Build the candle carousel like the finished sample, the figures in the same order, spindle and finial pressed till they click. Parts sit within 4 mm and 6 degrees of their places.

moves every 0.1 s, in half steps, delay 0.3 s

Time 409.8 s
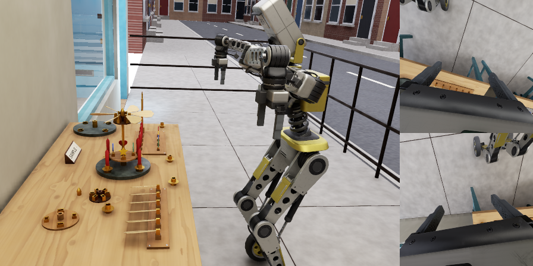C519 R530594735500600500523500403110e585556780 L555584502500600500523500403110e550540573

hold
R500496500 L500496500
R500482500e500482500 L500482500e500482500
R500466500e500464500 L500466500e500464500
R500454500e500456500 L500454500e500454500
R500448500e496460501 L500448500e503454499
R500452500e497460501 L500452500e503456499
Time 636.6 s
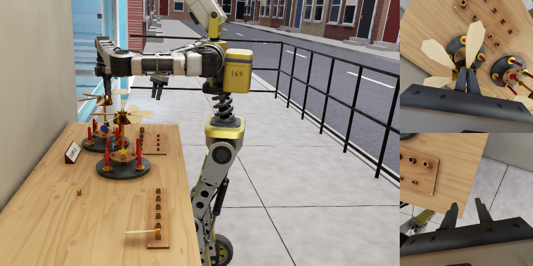C519 R446618720484598488441500581040e512550768 L405596635505600504559500419005e435551570

L500510500
L500510500
L500510500
hold
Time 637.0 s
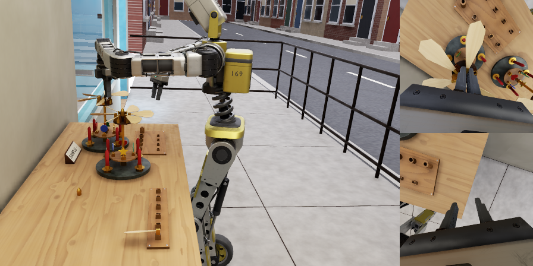C519 R446618720483598488441500581040e512550768 L405598636505600504559500419005e435552570

L500502500
L500502500
hold
L500502500500500500510
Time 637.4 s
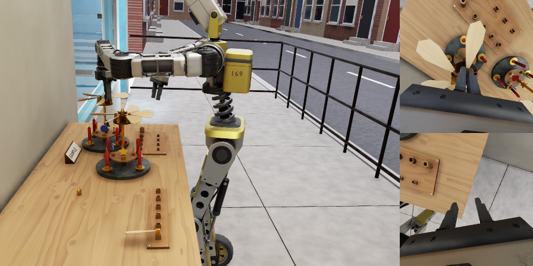C519 R446618720483598488441500581040e512550768 L405599636505600504559500419005e435553570

L500502500500500500505
L500496500
L498472499
L498442495500498500500
L505424479500492500500
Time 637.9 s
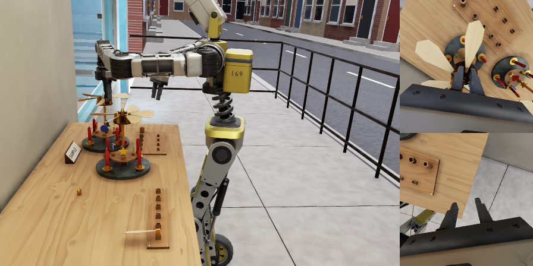C519 R446618720483598488441500581040e512550768 L405600635505600504559500419010e435553570

L515424456500482500510
L529452421500468500500
L544486395500456500500
L551504382500450500500
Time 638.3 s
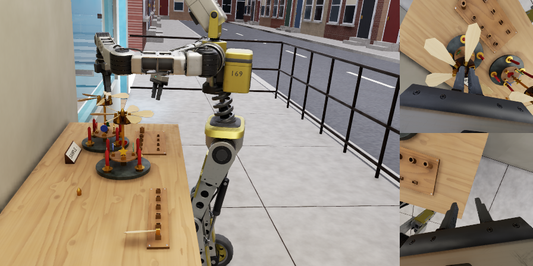C519 R446618720484598488441500581040e512550768 L405591635505600504560500420010e435548568

L553506381498448499500
L553506383498448499500
L553504383498450499500
L551506380498450499500
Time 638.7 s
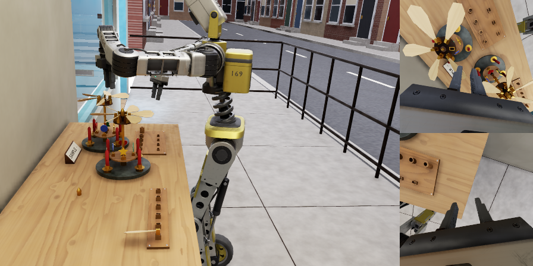C519 R446618720484598488441500581040e512550768 L413583613502600505581501442020e443547548

L551506380498448499500
L553506381499448497500
L553504381499450497500
L551504382498450499500
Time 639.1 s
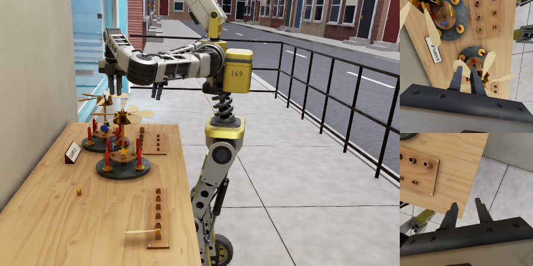C519 R446618720484598488441500581040e512550768 L424584588500600505597501476020e461548526

L551504382498450499500
L553504381498450499500
L553504381498450499500e615496491
L551504382496450499500
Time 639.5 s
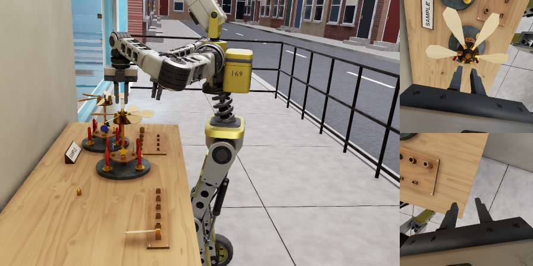C519 R446618720484598488441500581040e512550768 L436585562499600504599501515020e488547512

L551506382499450497500
L553506381499448497500
L553504381498448499500
L551504382498450499500e556502515
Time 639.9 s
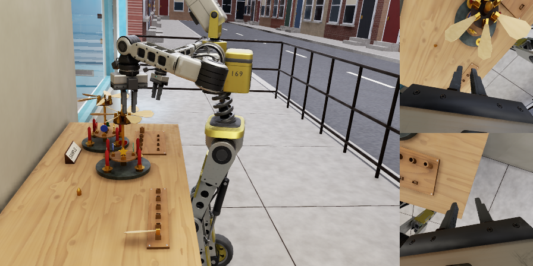C519 R446618720483598488441500581040e512550768 L446586540498600503589501546020e514546509

L551504382498450499500e540504514
L551504382499450497500e530498510
L553502383499450497500e517498506
L551506382498450499500
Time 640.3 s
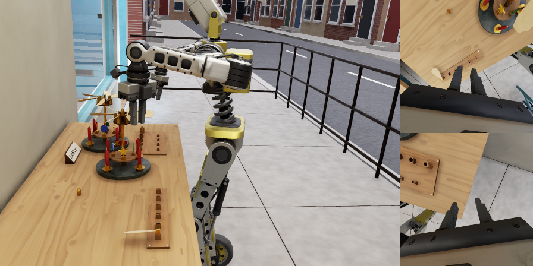C519 R446618720483598488441500581040e512549768 L458587511498600502561500579020e530545513

L551516382498450499500
L549530388499452497500
L544550397499456497500e481510494
L533578414498464499500
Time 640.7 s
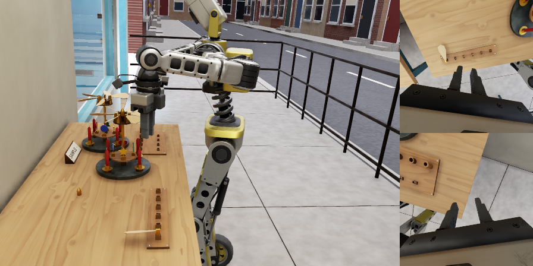C519 R446618720483598488441500581040e512549768 L470588485498600501527499596020e535545514

L523600438498474499500
L512616466498486499500
Re502500501 L500626487498496499500e479530495
L497626497e478534497
